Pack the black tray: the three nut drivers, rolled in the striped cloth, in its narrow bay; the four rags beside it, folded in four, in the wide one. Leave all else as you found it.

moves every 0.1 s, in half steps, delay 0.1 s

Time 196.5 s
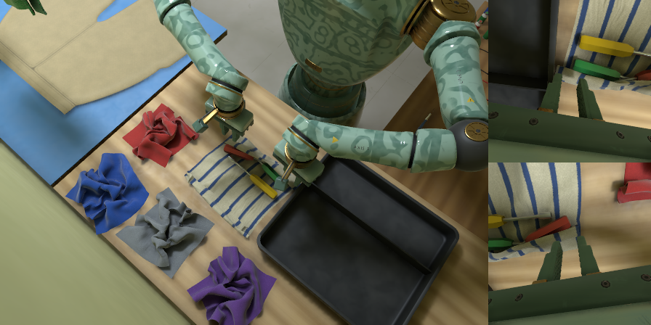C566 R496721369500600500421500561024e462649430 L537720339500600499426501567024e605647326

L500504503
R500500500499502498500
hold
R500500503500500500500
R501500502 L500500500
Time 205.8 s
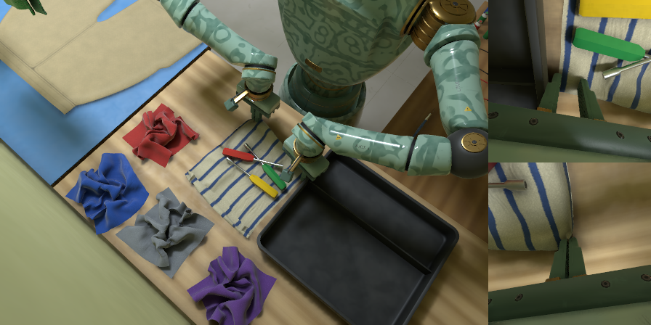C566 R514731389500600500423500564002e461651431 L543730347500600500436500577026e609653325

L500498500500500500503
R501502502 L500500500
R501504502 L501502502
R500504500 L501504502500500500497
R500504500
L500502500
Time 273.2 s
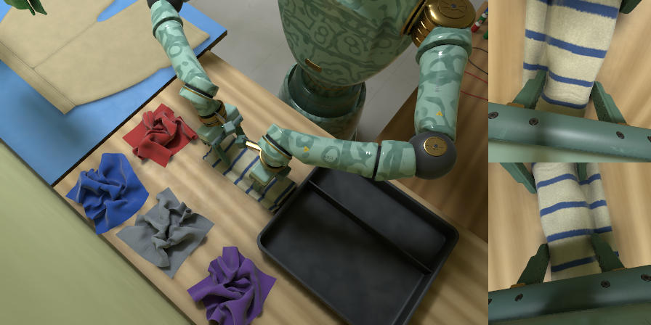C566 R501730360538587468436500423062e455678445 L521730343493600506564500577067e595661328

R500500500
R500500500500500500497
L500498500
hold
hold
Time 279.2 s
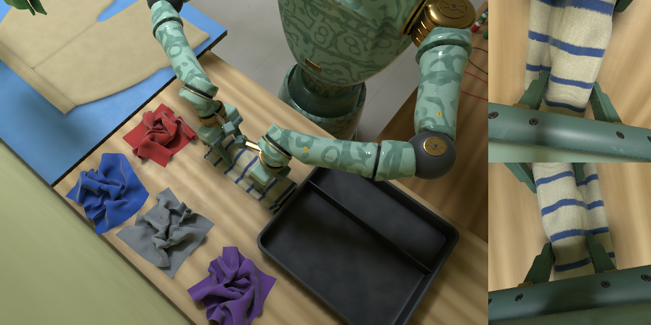C566 R500730360538587468436500423049e456678445 L521730343493600506564500577059e595661328

R500504500499500498496 L503502500498500501509
L500500500498500501497
R502500499498500501497 L500500500500500500496
hold
R501498502500500500497
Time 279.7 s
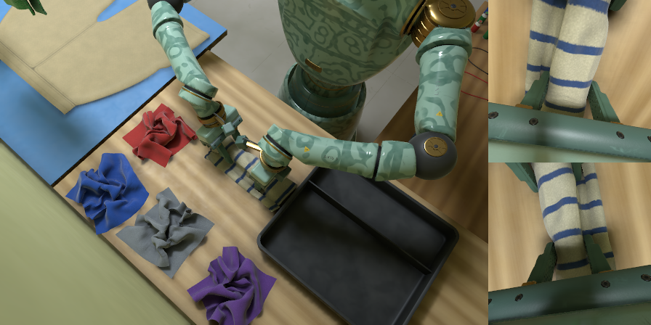C566 R500731359538586468436500423042e456678445 L521730343493600505564500577055e595661328

hold
R501498502500500500497
hold
R500500500
hold
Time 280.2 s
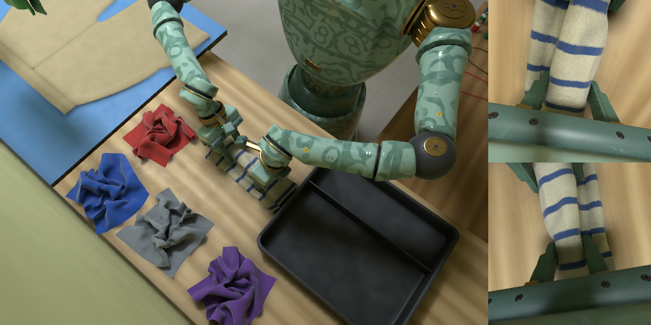C566 R501731359538586468436500423038e456678445 L521730343493600506564500577055e595661328

hold
L501498502
R500496500 L501496502
R501494502 L501492502
R501490502 L500488500
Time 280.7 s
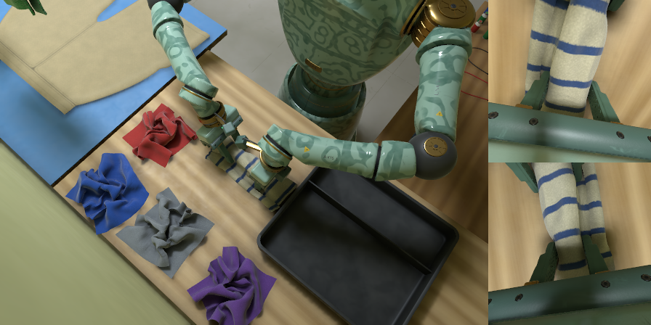C566 R501731359539587468436500423037e456678445 L521730343493600506564500577055e595661328

R500488500 L500486500
R500486500500502500497 L501486502500500500497
R501486502500502500496 L501488502
R501488502 L500486503
R501488502500500500497 L498486501500500500497
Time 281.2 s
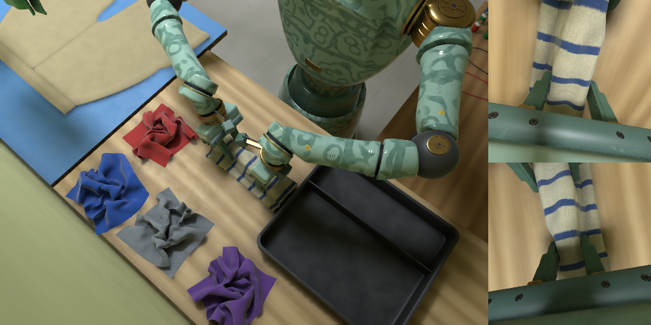C566 R501728359538587467435500424032e455677445 L521727343493600506564500577051e595659327

R500486500 L500488500
R500486500500500500497 L501488502500500500497
R501488502 L501488502
R500490503500500500497 L501488502499500498497
R500492500 L500490500
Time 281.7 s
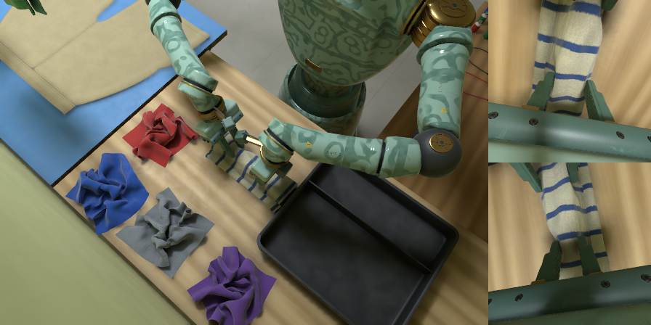C566 R501724359538587467435500424026e455675445 L521724343493600506564500577045e595657327

R500494500500500500497 L498494501500500500497
hold
R501498502500500500497 L501498502500500500497
hold
R501498502500500500497 L501498502500500500497
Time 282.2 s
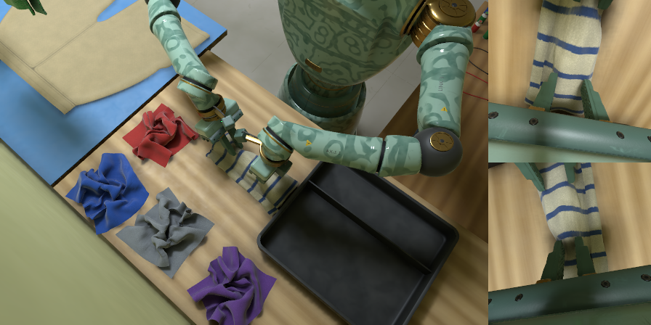C566 R500723359538587468435500424017e454674445 L521722343494600505564500577036e595656327

hold
R500500500500500500497 L500500500500500500497
hold
R501500502500500500497 L501500502500500500497
R501498502 L501498502
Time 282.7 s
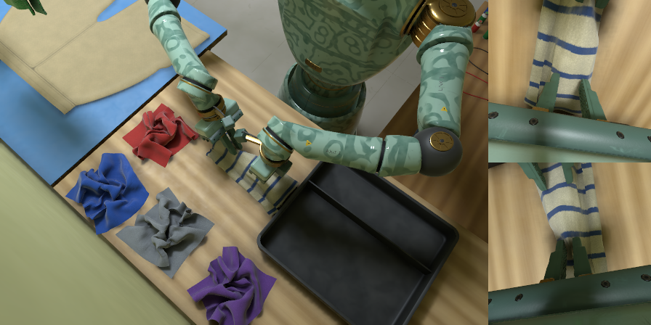C566 R500723359538587468435500424006e454674445 L521722343494600505564500577027e595656327

R500498500500500500497 L500498500500500500497
hold
R501500502 L501500502500500500497
hold
R501500502500500500521 L501498502500500500504
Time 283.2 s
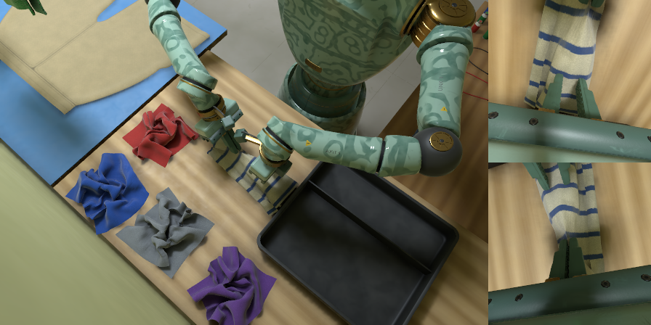C566 R501723359538586468435500424002e454674445 L521722343494600505564500577021e595656327

R500498500
R500496500500500500540 L500496500500500500540
R498494501500500500540 L501496502500500500540
R498494501500500500533 L501496502500500500540
L501496502500500500540
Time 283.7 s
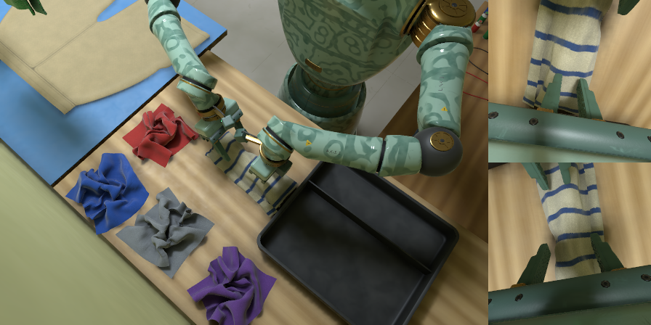C566 R500723359538586468435500424063e454674445 L521722343494600505564500577039e595656327

R501496502 L501496502500500500525
hold
hold
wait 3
R501502502500498500497 L500502500
R501506502498498501492 L502508499
